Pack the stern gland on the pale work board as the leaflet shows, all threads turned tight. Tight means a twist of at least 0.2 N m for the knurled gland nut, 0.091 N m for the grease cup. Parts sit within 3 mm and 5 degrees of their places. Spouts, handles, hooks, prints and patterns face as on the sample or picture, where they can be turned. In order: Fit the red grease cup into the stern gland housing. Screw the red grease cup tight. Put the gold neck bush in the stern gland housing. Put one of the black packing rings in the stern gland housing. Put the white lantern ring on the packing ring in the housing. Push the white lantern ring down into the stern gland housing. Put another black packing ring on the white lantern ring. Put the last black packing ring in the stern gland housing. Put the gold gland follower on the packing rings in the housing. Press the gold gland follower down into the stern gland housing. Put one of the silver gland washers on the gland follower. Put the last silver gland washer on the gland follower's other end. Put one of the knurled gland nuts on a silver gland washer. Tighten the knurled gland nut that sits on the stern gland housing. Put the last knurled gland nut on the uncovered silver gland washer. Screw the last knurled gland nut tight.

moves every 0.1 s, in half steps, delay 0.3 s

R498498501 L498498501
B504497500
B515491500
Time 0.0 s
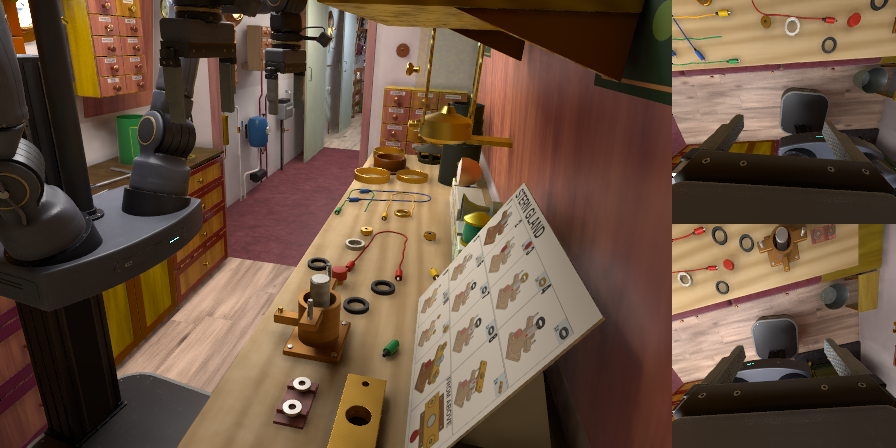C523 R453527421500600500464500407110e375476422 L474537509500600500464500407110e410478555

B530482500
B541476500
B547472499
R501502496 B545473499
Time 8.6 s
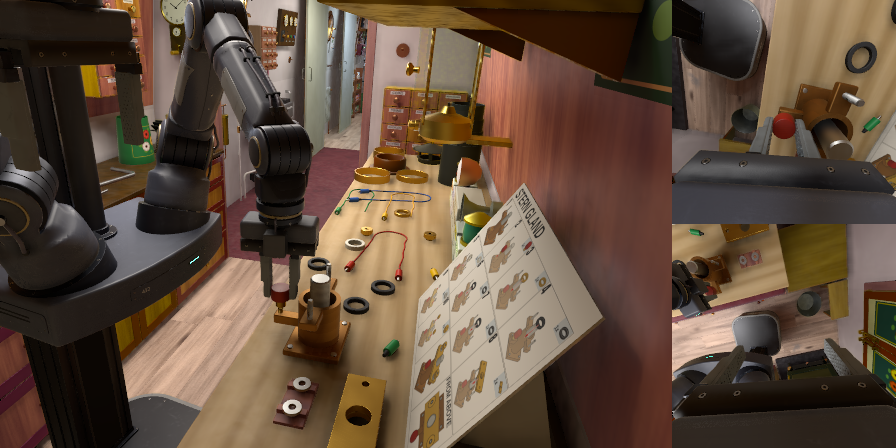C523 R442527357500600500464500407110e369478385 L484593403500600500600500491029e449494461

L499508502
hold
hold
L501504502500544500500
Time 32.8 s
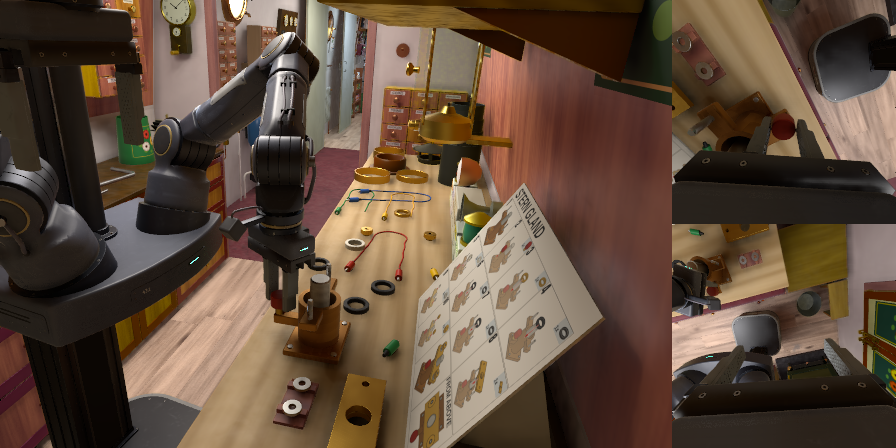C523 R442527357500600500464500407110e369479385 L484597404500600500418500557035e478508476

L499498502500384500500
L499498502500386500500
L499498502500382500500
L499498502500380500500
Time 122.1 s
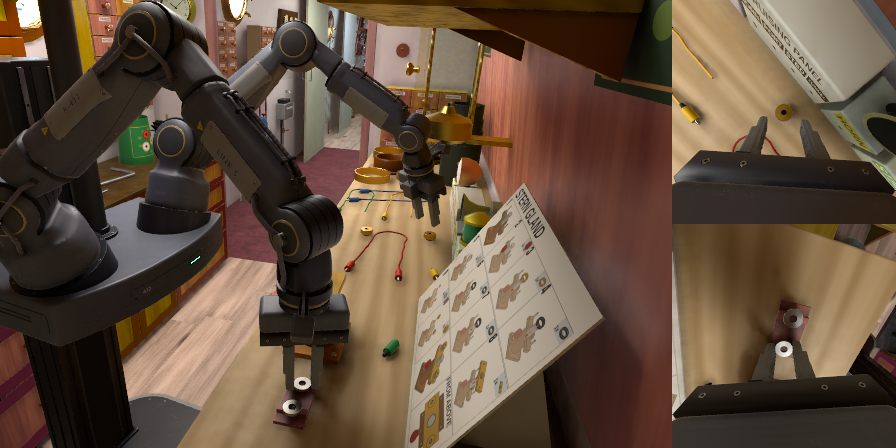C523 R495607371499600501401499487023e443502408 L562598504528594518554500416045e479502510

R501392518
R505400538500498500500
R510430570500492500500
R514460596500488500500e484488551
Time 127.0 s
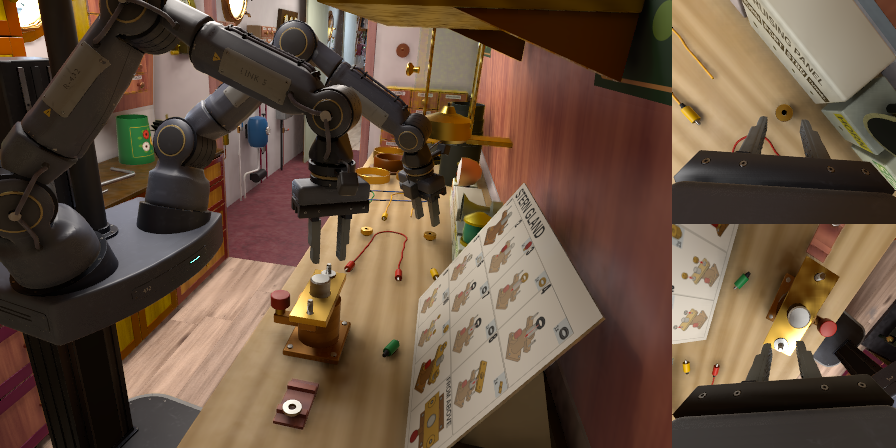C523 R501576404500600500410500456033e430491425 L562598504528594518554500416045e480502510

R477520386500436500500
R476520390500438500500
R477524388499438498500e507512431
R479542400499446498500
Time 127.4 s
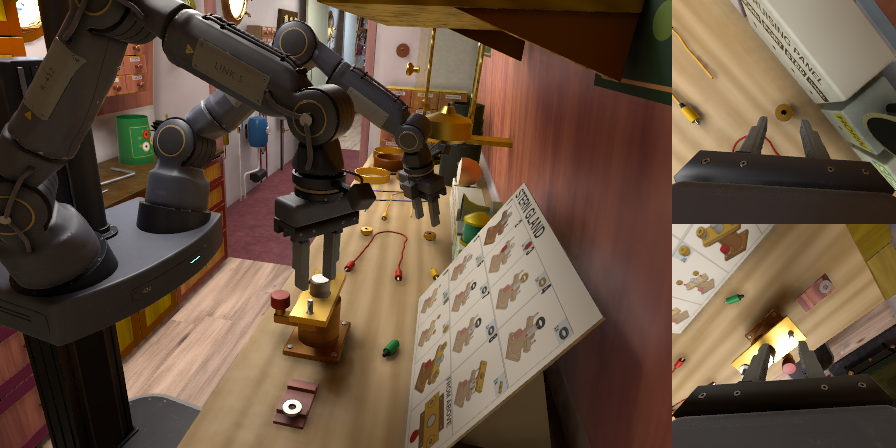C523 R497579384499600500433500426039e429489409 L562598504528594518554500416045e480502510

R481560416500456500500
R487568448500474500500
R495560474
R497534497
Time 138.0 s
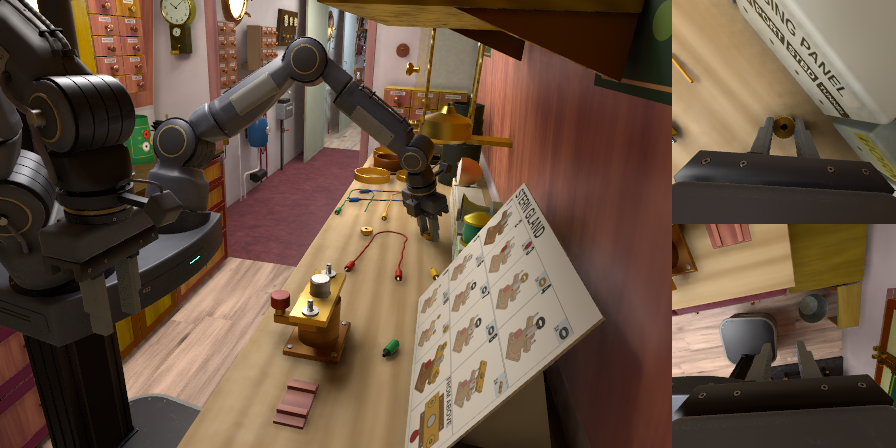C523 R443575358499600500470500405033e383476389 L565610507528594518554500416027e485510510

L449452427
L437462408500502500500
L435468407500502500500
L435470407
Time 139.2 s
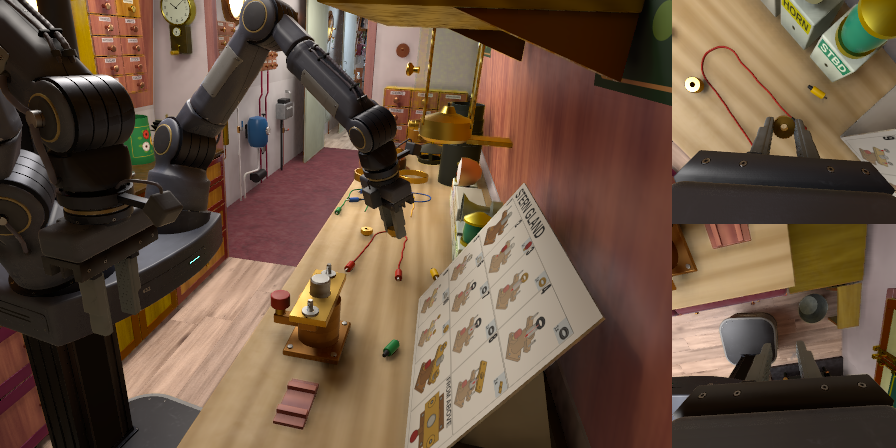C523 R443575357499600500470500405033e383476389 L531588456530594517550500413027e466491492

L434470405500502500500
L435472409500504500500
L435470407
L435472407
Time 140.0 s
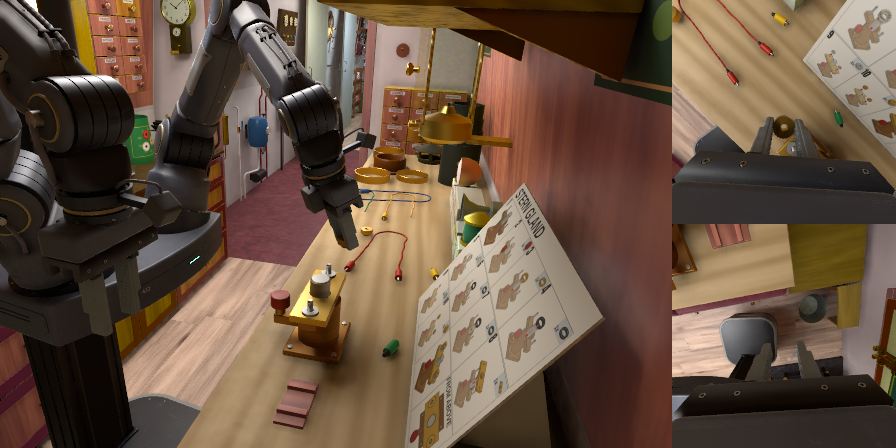C523 R443575357499600500470500405033e383476389 L506577418530594516547500412027e455490473

hold
hold
hold
hold
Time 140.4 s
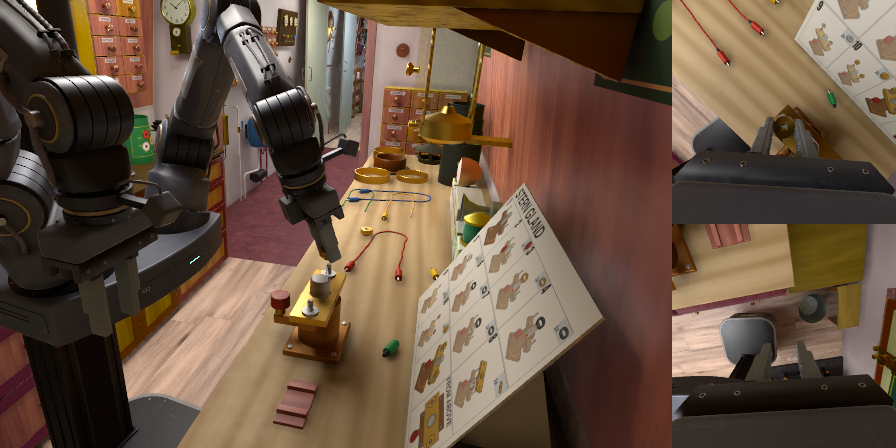C523 R443575357499600500470500405033e383476389 L503579414530594516547500412027e454492469

hold
L501498504
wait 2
L499498504
hold
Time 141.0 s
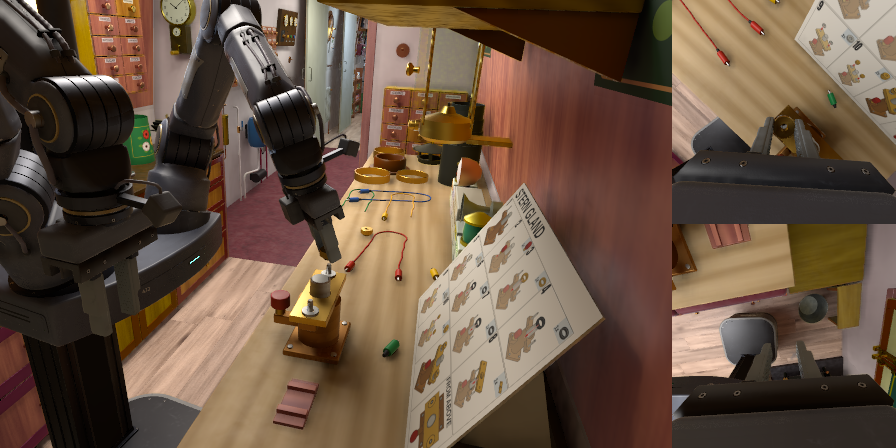C523 R443575357499600500470500405033e383476389 L503579414530594516547500412027e454492469

hold
L499500502
L499504502
L499508502
L499510502
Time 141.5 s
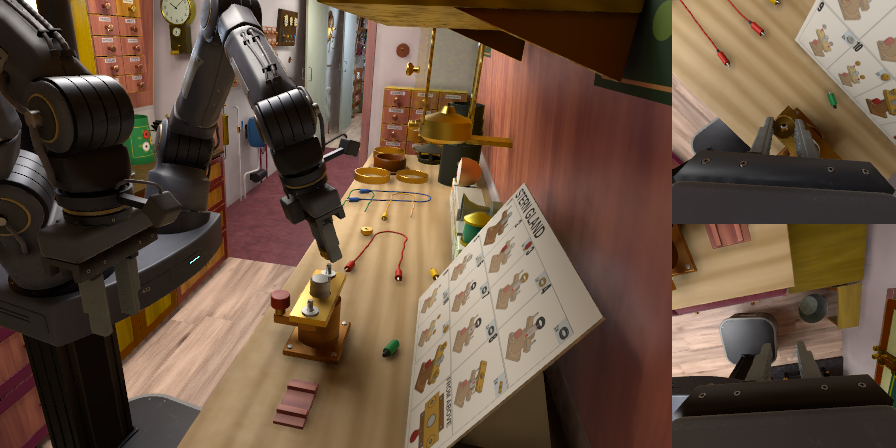C523 R443575357499600500470500405033e383476389 L503579414530594516547500412027e454491469

L499508502
L499508502
L499508502
L499508502
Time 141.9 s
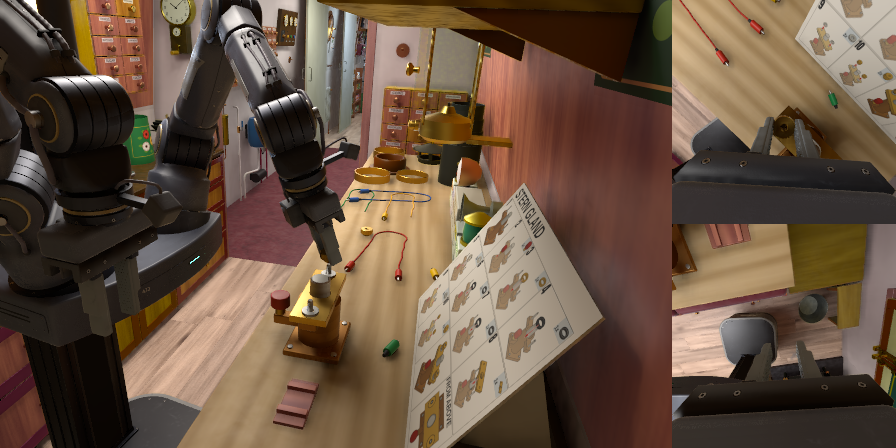C523 R443575357499600500470500405033e383476389 L503581414530594516547500412027e454492469

L499508502
L499508502
L499508502
L499510502
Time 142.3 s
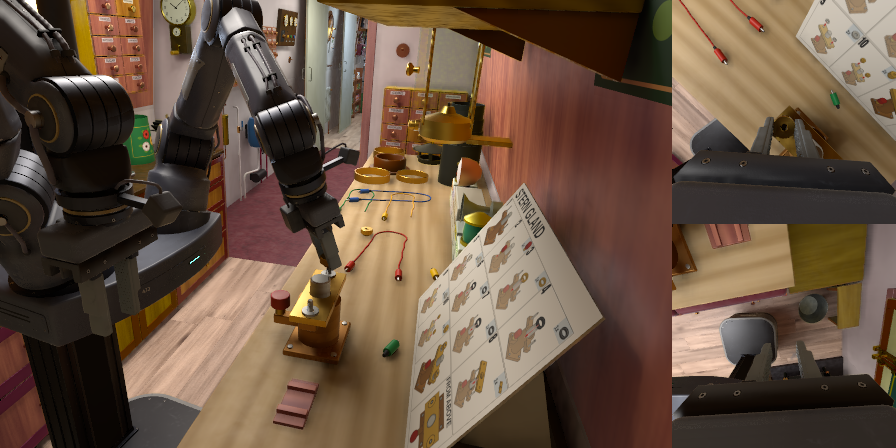C523 R443575357499600500470500405033e383476389 L503583414530594516547500412027e454493468

L499508502
hold
R499498502
hold
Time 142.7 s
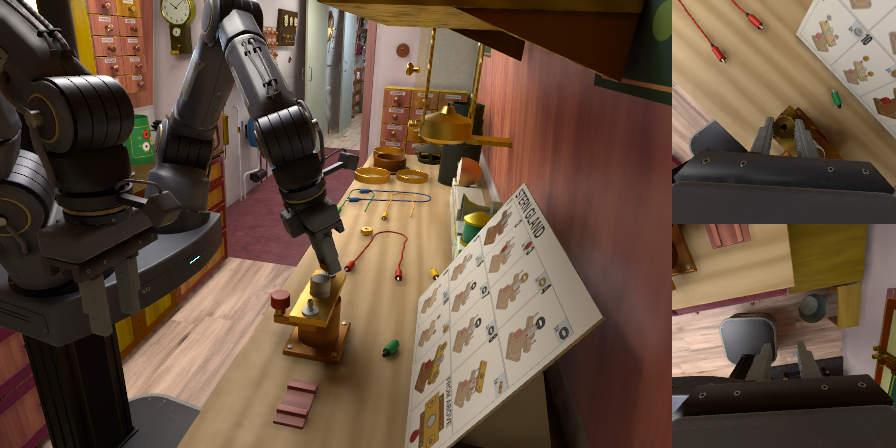C523 R443575357499600500470500405033e383476389 L503585414530594516547500412027e455493467

hold
L499498502
hold
hold
hold
L499498502500500500510
L499498502500500500508
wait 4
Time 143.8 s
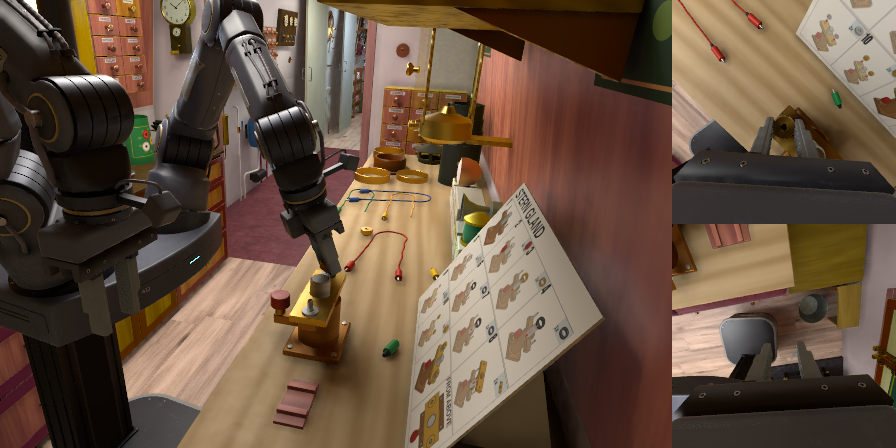C523 R443575357499600500470500405033e383476389 L503585414530594516547500412029e455493467

L499500502497500503500
L499504502493500512500
L497504503488500522500
L497502503482500532500
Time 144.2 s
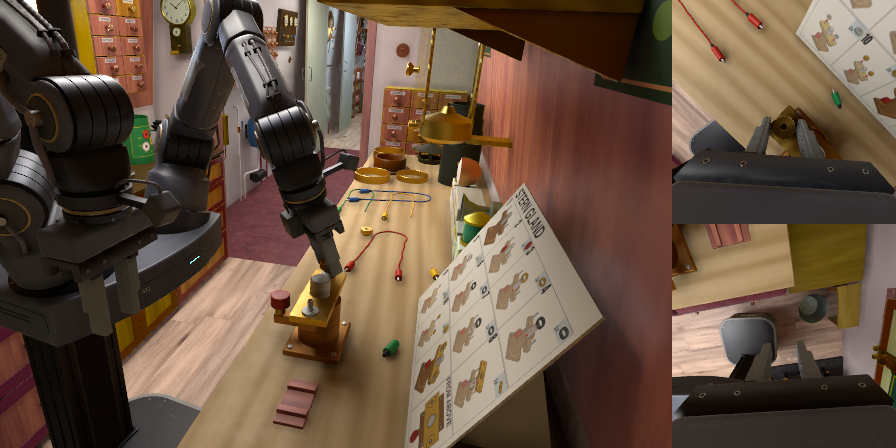C523 R443575357499600500470500405033e383476389 L503585414530594516547500412035e455493468

L497500503479500535500
L499500502482500532500
L498498501488486522500
L496498501495452510500
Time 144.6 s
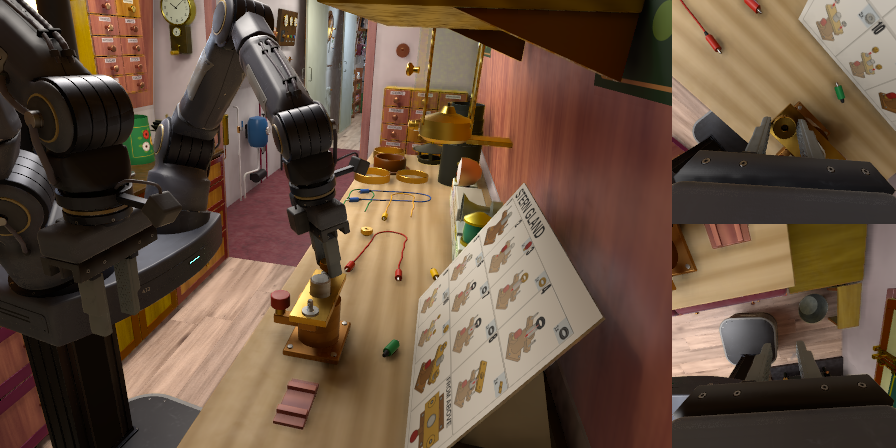C523 R443575357500600500470500405033e383476389 L503586414513599507547500412035e463495474

L496498501499418502500
L496500501500404500500
L499500502500402500500
L501500502499402498500
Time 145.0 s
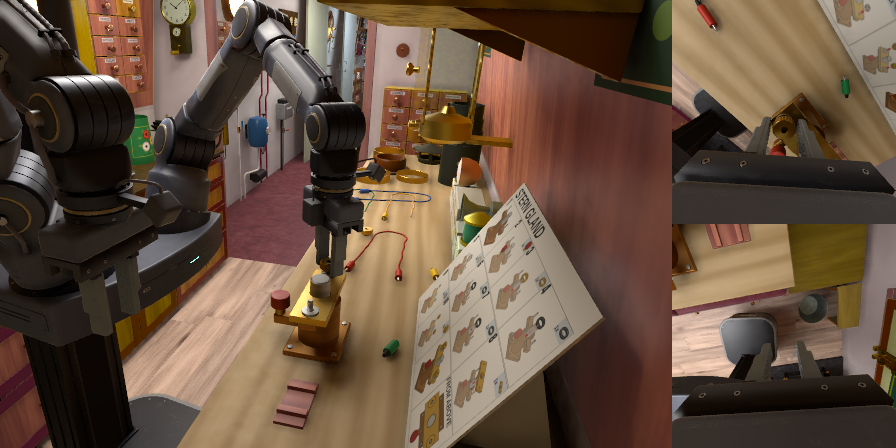C523 R443575357499600500470500405033e383476389 L502586414499600500565500424035e464495475

L501498502499410498500
L499498502500434500500
L499498502500456500484
hold
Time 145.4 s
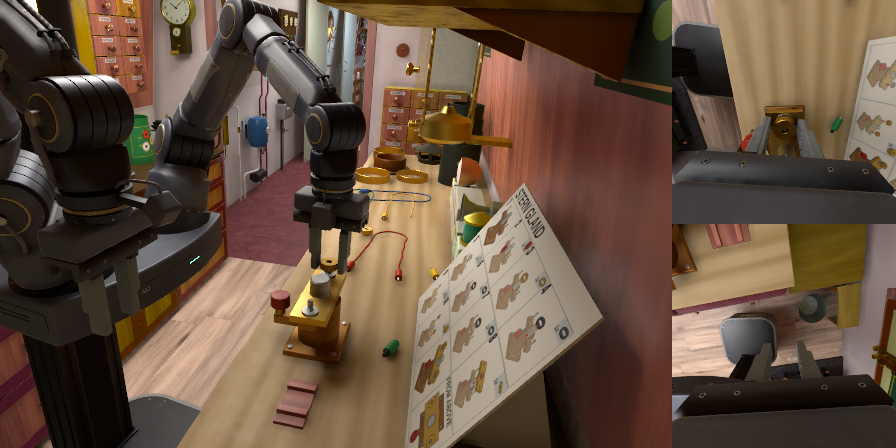C523 R443575357499600500470500405033e383476389 L503586414500600500599500490035e459494471

hold
L499498502500500500500
hold
hold
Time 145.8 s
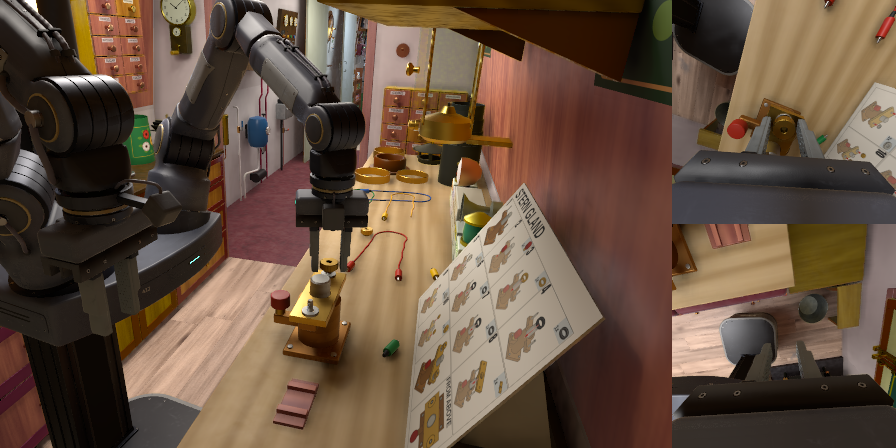C523 R443575357499600500470500405033e383476389 L502586414500600500600500509035e458494470

hold
hold
L499498502500546500500e517504514
L499498502500590500500
L499498502500610500500
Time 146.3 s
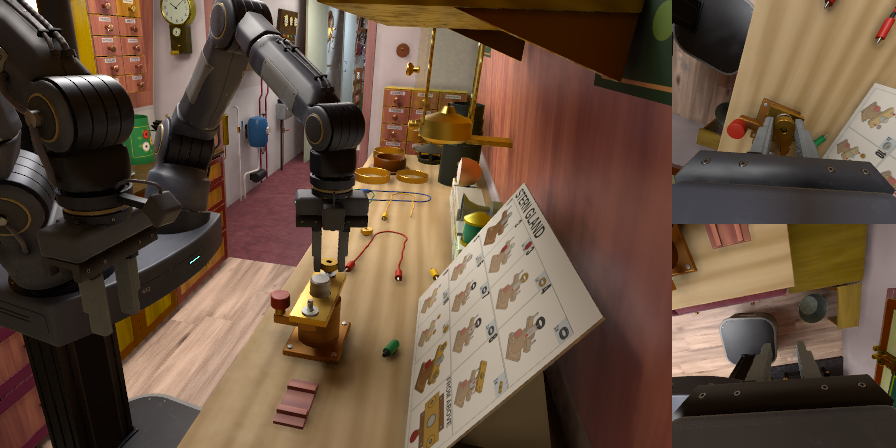C523 R443575357499600500470500405033e383476389 L503586414500600500600500510028e458494470

L499498502500614500500
L497498503500614500500
L497498503500614500500
L497498503500614500500
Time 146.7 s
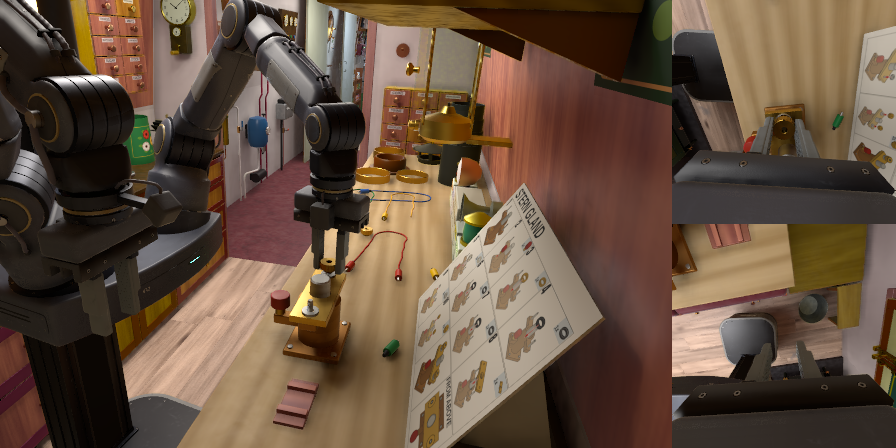C523 R443575357499600500470500405033e383476389 L503586414500600500576500435028e463495474

L497498503500612500500
L497498503501614502500e531518520
L497498503501614502500
L497498503500614500500
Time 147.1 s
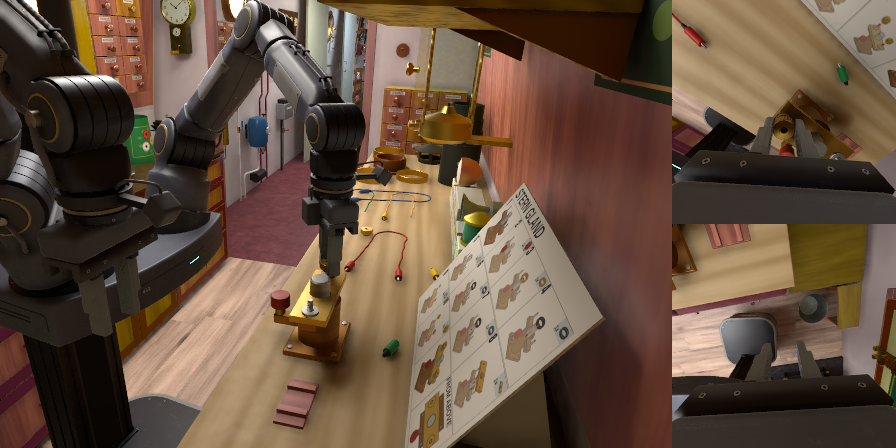C523 R443575357499600500470500405033e383476389 L503586414500600500515500401028e468497478

L497498505500616500500
L497498505501614502500
L497498505501614502500
L497498505500614500500
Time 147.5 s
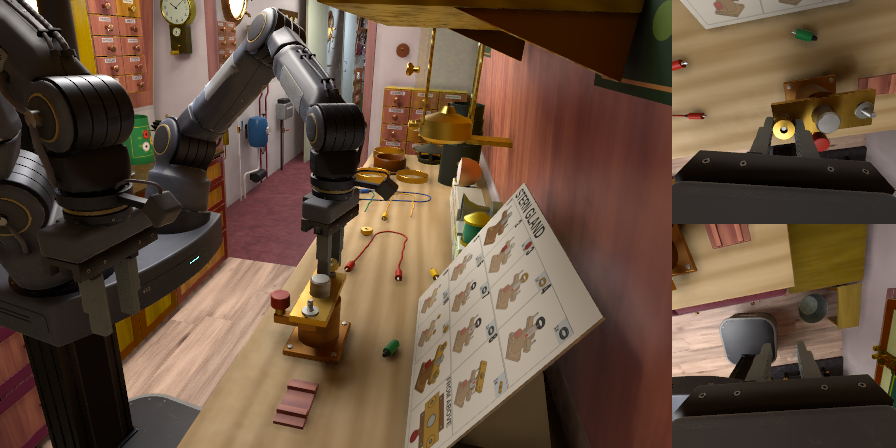C523 R443575357499600500470500405033e383476389 L503586414500600500439500421028e473500482

L497498505500616500500
L497498505502614499500e525524514
L497498505500614500500
L497498505500612500500
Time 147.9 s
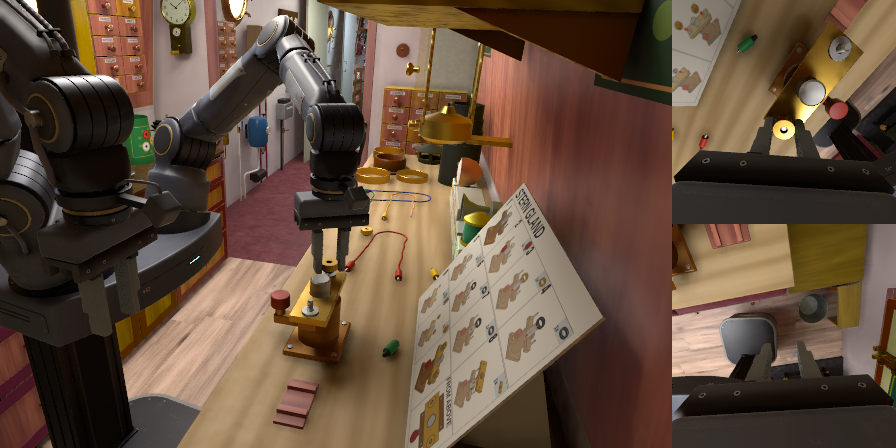C523 R443575357499600500470500405033e383476389 L503586414500600500401500490028e477503484

L499498504502612499500
L499498504502614499500
L499498504500614500500
L499498504500616500500
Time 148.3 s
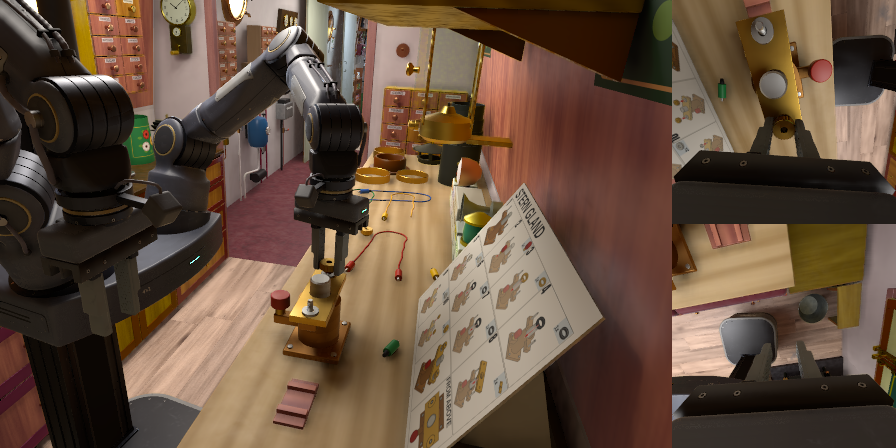C523 R443575357499600500470500405033e383476389 L502586414500600500424500565028e481508487

L499498504500616500500
L499498504500614500500e519526509
L499498504500608500510
L499498504500584500507
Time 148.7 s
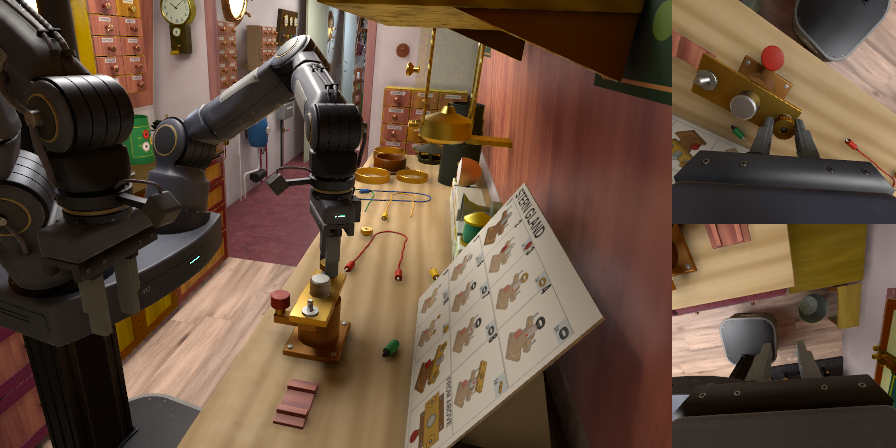C523 R443575357499600500470500405033e383476389 L502586414500600500496500600028e485511489

L499498504500552500500
L499498502500512500500
L499498502500474500500
L498500501500432500500
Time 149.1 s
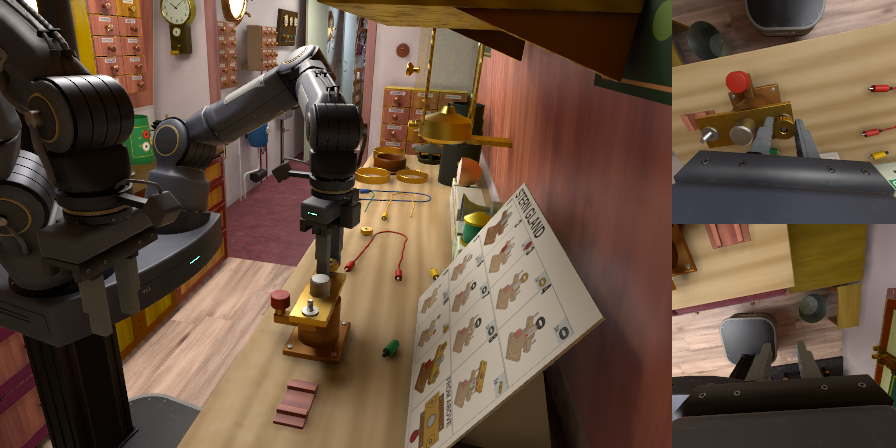C523 R443575357499600500470500405033e383476389 L502586414500600500553500585032e487515490

L498500501500404500500e491488492
L499498502500388500500
L499498502500384500500
L498498501500386500500
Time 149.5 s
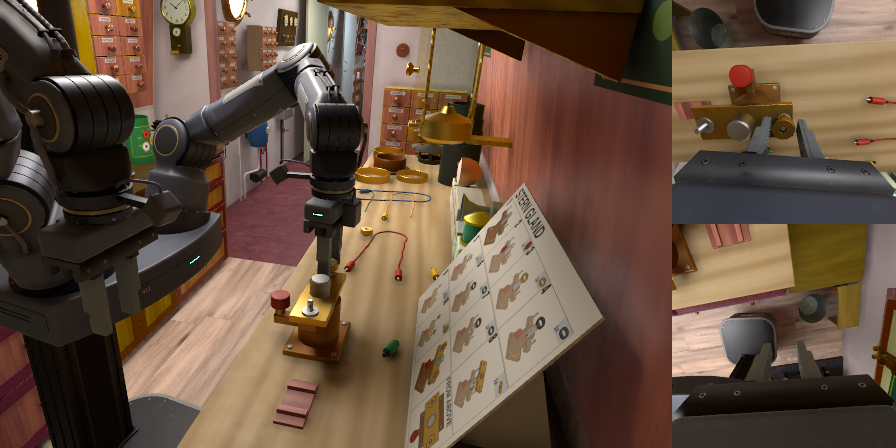C523 R443575357499600500470500405033e383476389 L502586414500600500516500599035e486513489

L498498501500384500500
L499498502500384500500e485484490
L499498502500384500500
L499500502500384500500
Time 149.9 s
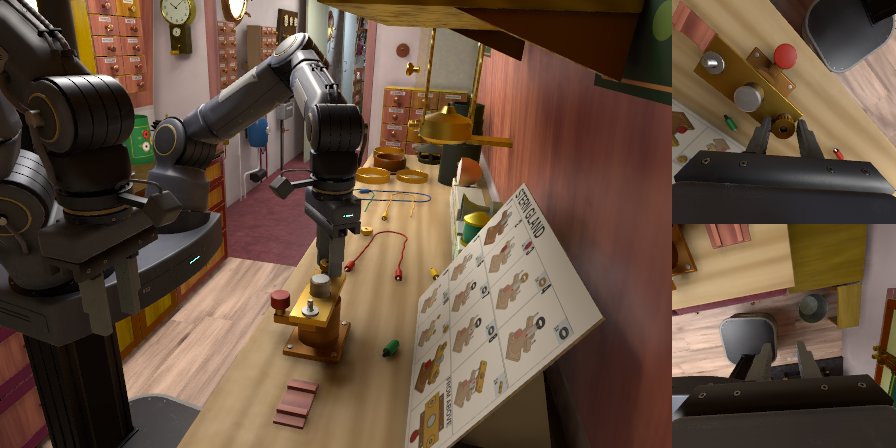C523 R443575357499600500470500405033e383476389 L503586414500600500439500579035e482508487

L498498501500386500500
L497498503500386500500
L499498502500384500500
L499498502500384500500e483486486
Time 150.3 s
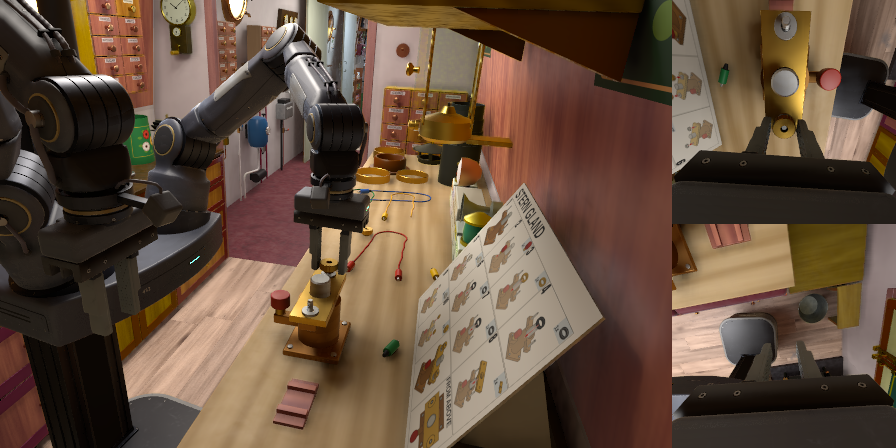C523 R443575357499600500470500405033e383476389 L502586414500600500400500499035e478505485

L499498502500386500500
L499498502500386500500
L498498501500386500500
L498498501500384500500
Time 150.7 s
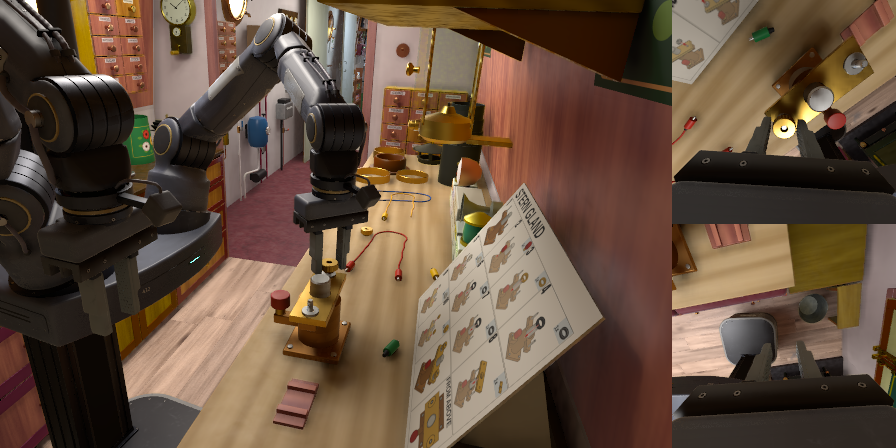C523 R443575357499600500470500405033e383476389 L503586414499600500426500433035e474501482

L499498502500384500500
L499500502500384500500e483490484
L499500502500386500500
L499500502500386500500
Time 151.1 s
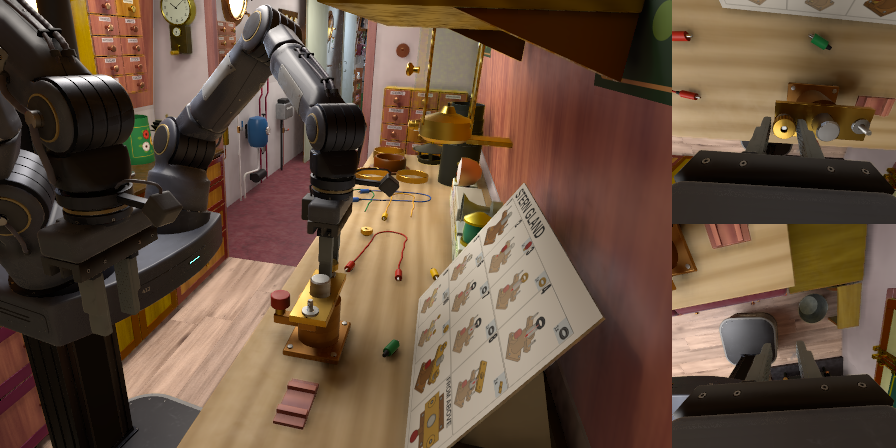C523 R443575357499600500470500405033e383476389 L502586414499600500509500400035e469498479

L499498502500386500500
L498498501500386500500
L498498501500390500489
L501498502500414500500
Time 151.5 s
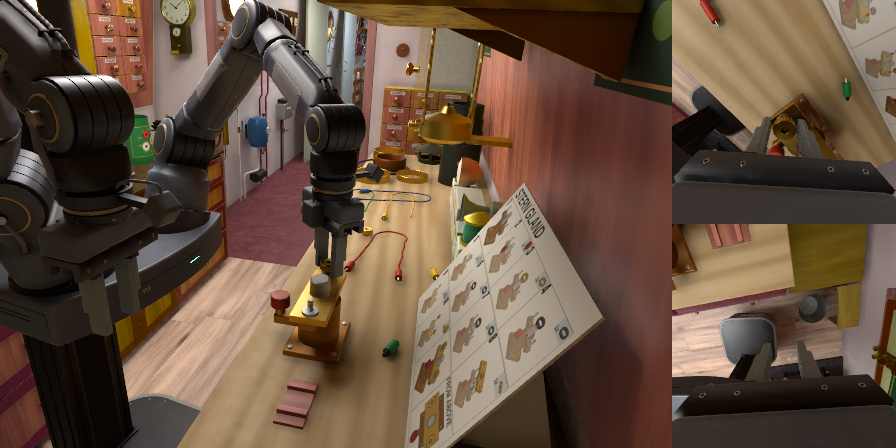C523 R443575357499600500470500405033e383476389 L502586414500600500572500431035e464495475

L501498502499446498500
L499498504500474500500
L499498504500490500500
hold
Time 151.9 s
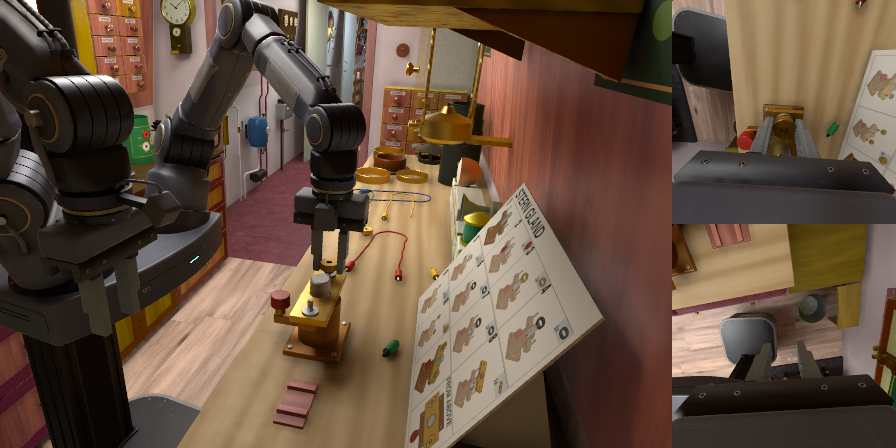C523 R443575357499600500470500405033e383476389 L503586414500600500599500485028e460494471

hold
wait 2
L499498502500544500500
L499498502500588500500e525508520
L499498502500608500500
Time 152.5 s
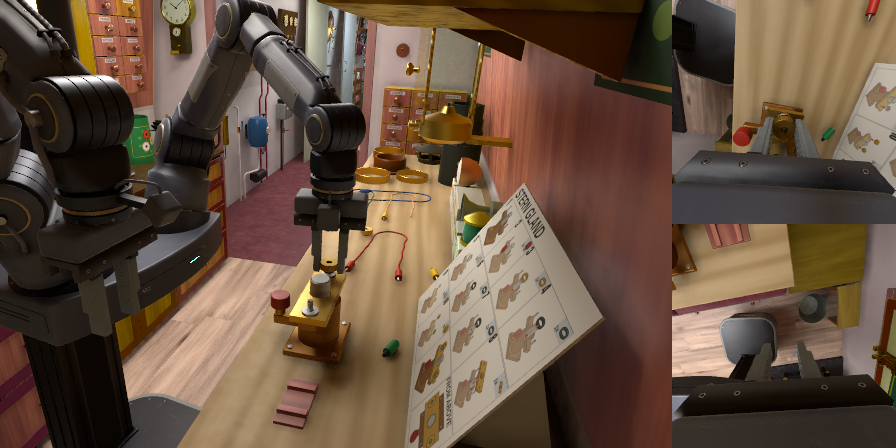C523 R443575357499600500470500405033e383476389 L503586414500600499599500489028e460494471

L499498502500608500500
L499498502500608500500
L499498504500608500500
L499498504500610500500
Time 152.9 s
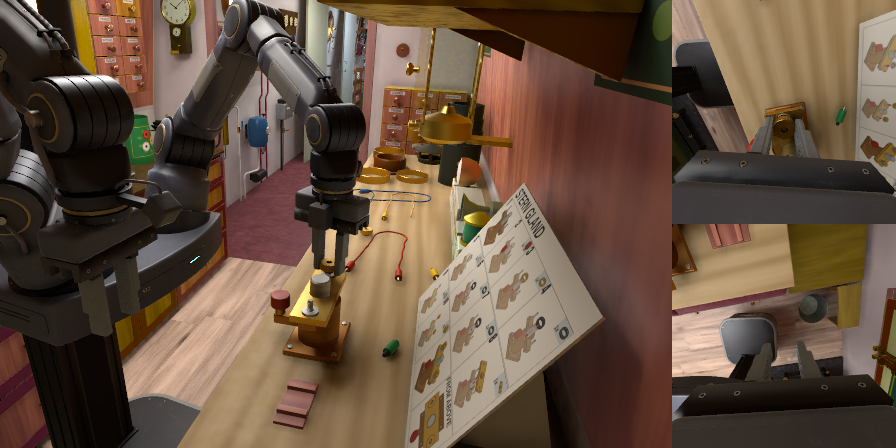C523 R443575357499600500470500405033e383476389 L503586414500600500576500435028e465496475

L497498505500608500500
L497498505498610501500e527516521
L497498505500608500500
L497498505500608500500
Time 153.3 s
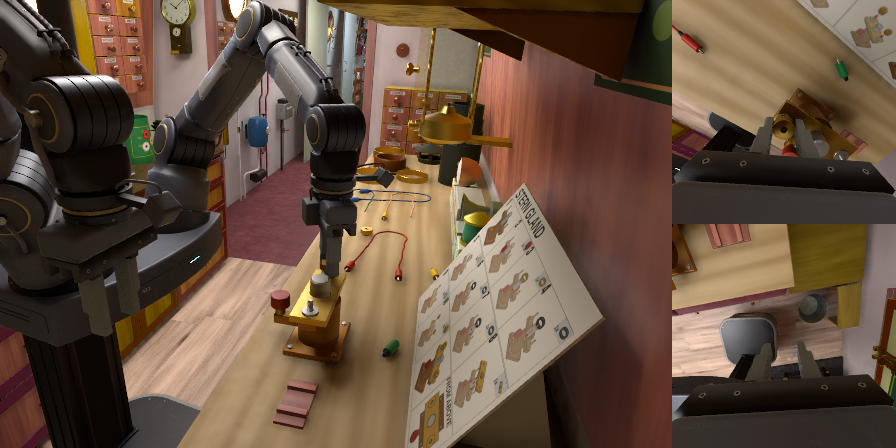C523 R443575357499600500470500405033e383476389 L503586414500600500510500400028e469498478

L497498505500610500500
L497498505500608500500
L497498505501610502500
L497498505501608502500e525522514
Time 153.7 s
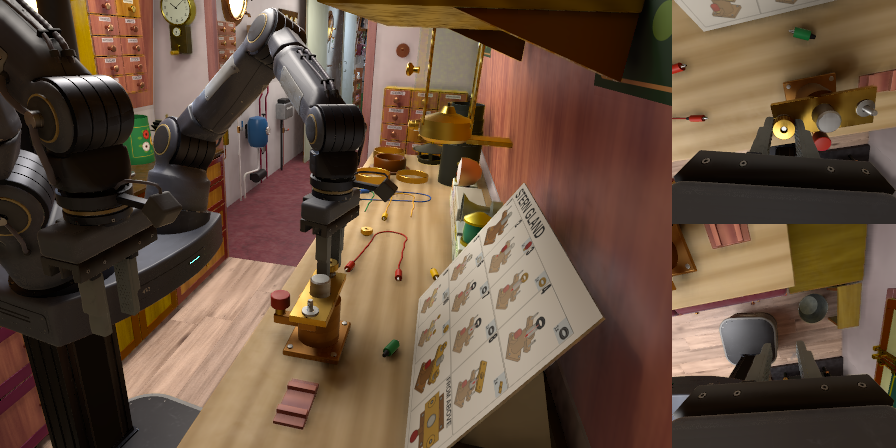C523 R443575357499600500470500405033e383476389 L503586414500600500430500429028e474501482

L499498504500610500500
L499498504500608500500
L499498504500608500500
L499498504500608500500
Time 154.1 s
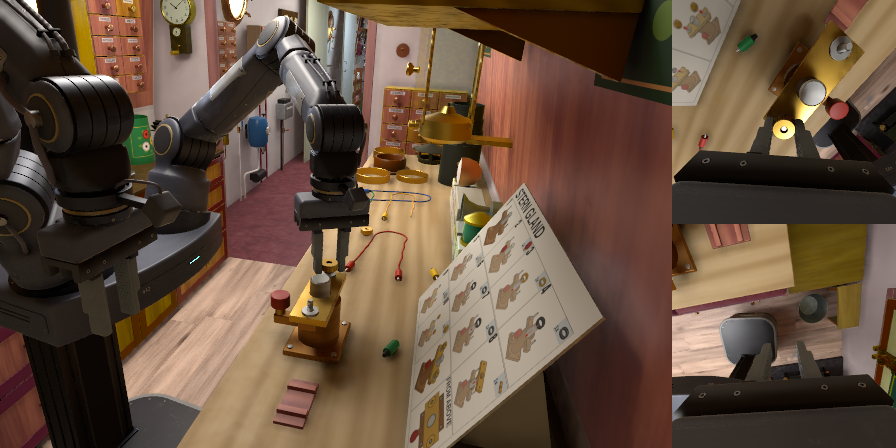C523 R443575357499600500470500405033e383476389 L503586414500600500400500499028e478504485

L499498504500610500500
L499498504500610500500e522524510
L499498504500612500500
L499498504500608500500
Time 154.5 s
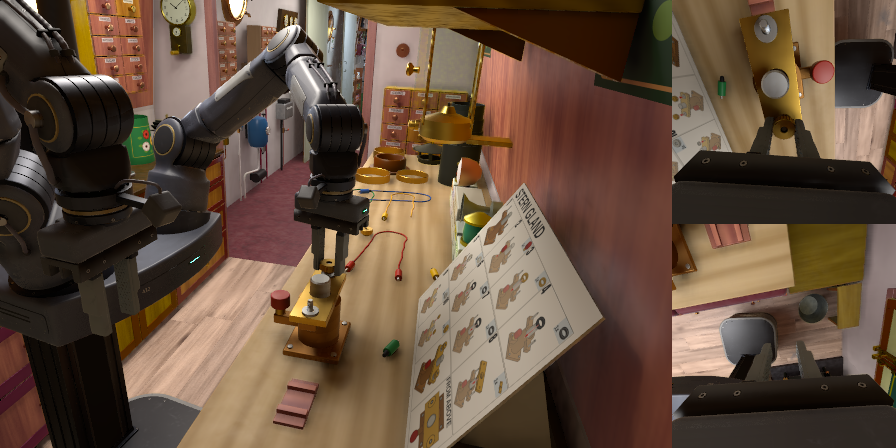C523 R443575357499600500470500405033e383476389 L503586414500600500421500561028e481508487

L499498504500608500500
L499498504500610500500
L499498504500604500510e517524508
L499498504499580498507
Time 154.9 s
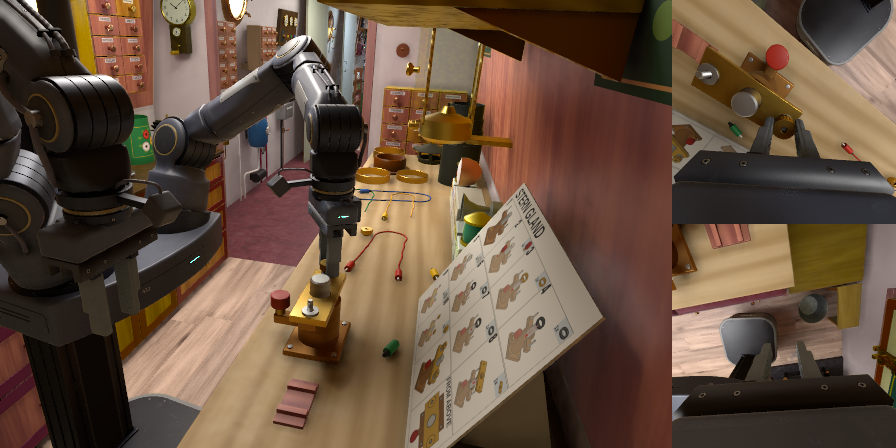C523 R443575357499600500470500405033e383476389 L503586414500600500488500599028e485512489

L499498504500550500500
L499498504500512500500
L496500501500476500500
L496500501500434500500
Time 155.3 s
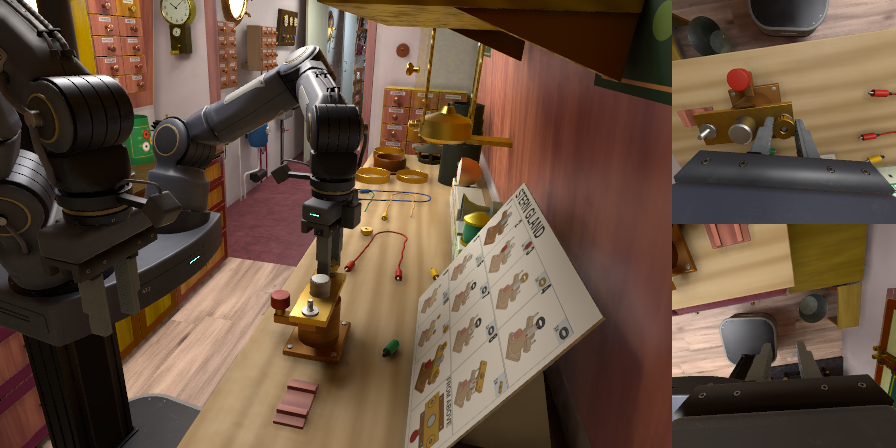C523 R443575357499600500470500405033e383476389 L503586414501600500550500587034e488515490

L498498501500402500500
L500498500500386500500e487484491
L498498501500386500500
L497500503500384500500
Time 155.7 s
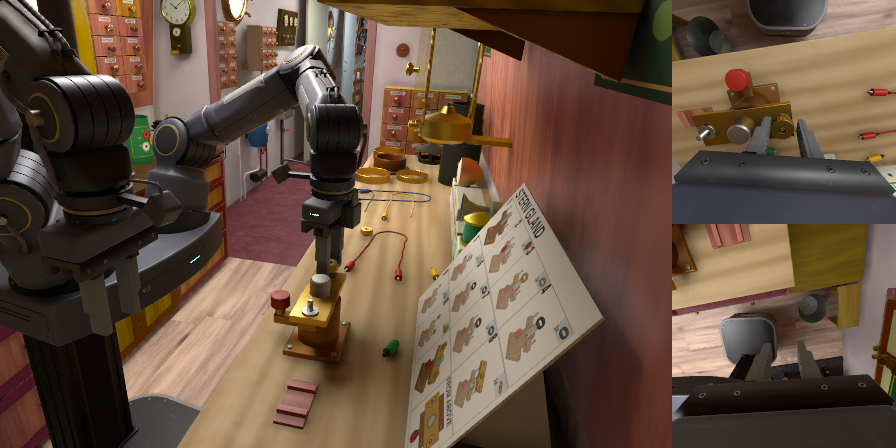C523 R443575357499600500470500405033e383476389 L503587414500600500515500599035e486513489

L499498502500384500500
L499498502500384500500
L498498501500384500500e484484488
L499498502500386500500
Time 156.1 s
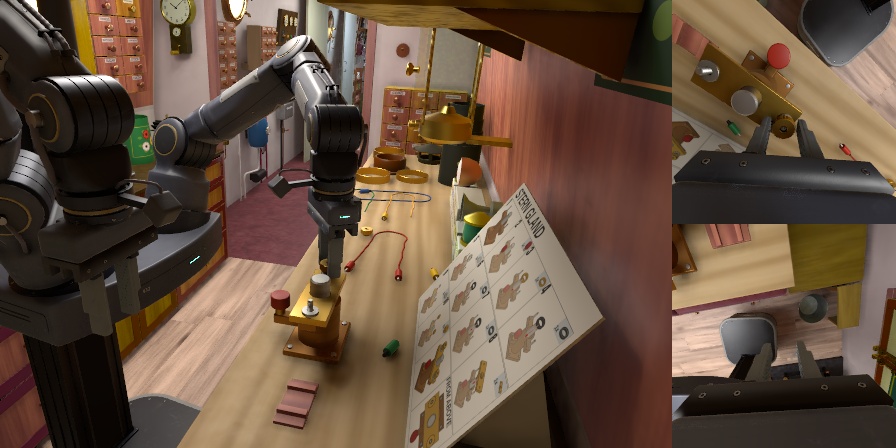C523 R443575357499600500470500405033e383476389 L502587414500600501447500585035e482509487

L499498502500384500500
L499498502500384500500
L498498501500386500500
L498498501500386500500e483488486
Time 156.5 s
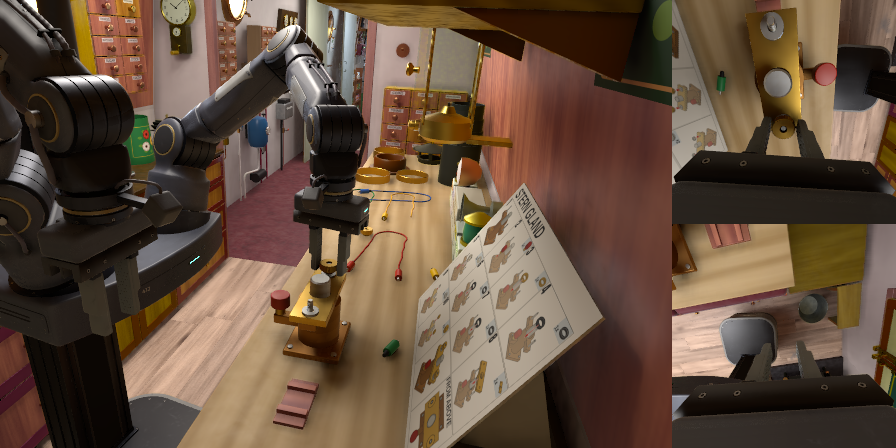C523 R443575357499600500470500405033e383476389 L503586414500600500402500519035e478505485

L499498502500382500500
L499500502500384500500
L499498502500384500500
L498498501500386500500
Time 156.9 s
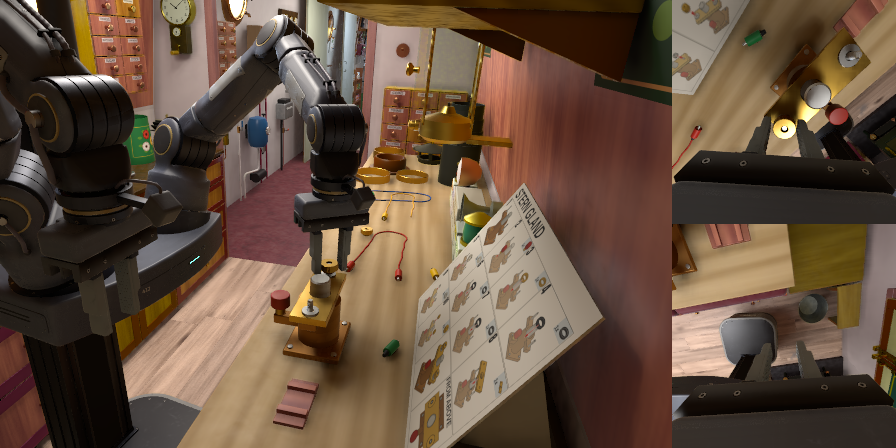C523 R443575357499600500470500405033e383476389 L502586414499600500419499442035e474501482

L498498501500386500500
L499498502500386500500e483490484
L499498502500384500500
L499498502500386500500
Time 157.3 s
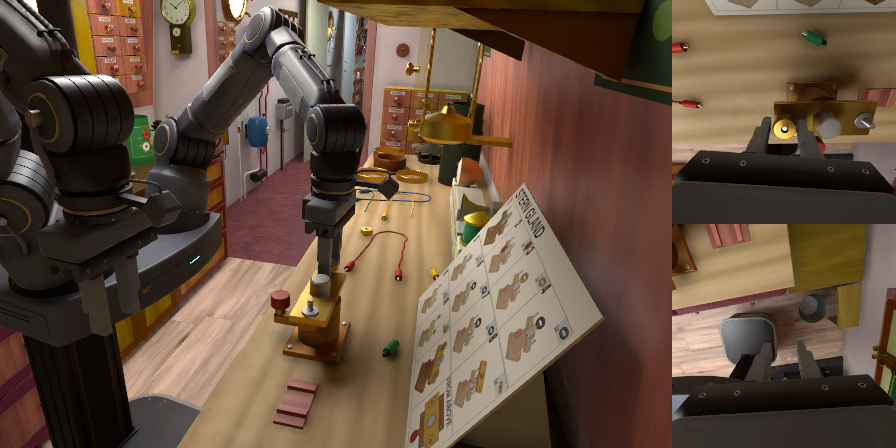C523 R443575357499600500470500405033e383476389 L502587414499600500488500401035e469498479

L499498502500386500500
L499498502500384500500
L498500501500390500489
L498500501500414500500
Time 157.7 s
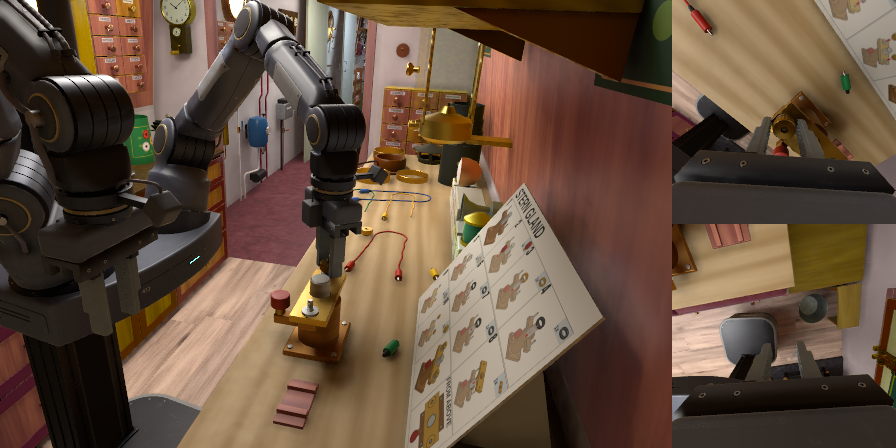C523 R443575357499600500470500405033e383476389 L502586414499600500564500423035e465496475

L499498502500444500500
L499498502500474500500
hold
hold
